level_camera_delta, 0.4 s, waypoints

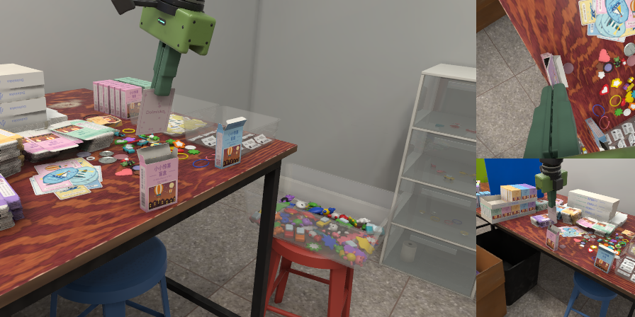R -111 149 634, -23 97 8, -66 -21 72, 0. Camera 340, 3 35 94, 100 -7 0

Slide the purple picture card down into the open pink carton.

R505516510498499490501
